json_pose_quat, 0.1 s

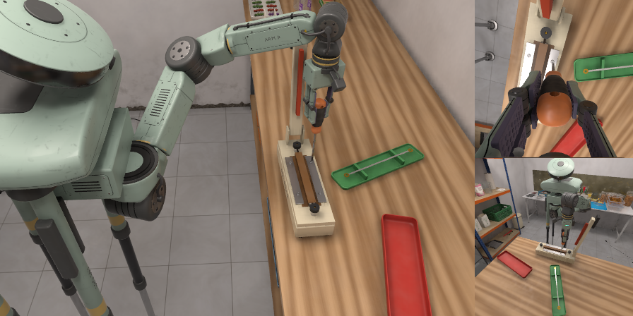R 679 210 241, 0 1 -100, 96 28 0, 31. Base. Camera 443 -656 889, 2 73 -68, 100 -4 -1
{"arm": {"position": [0.679, 0.210, 0.241], "rotation": [0.001, -0.598, -0.801, -0.003], "gripper": 0.031}, "base": [0.000, 0.000, 0.000]}

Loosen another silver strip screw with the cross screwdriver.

{"arm": {"position": [0.679, 0.207, 0.249], "rotation": [-0.001, -0.649, -0.761, -0.003], "gripper": 0.022}}
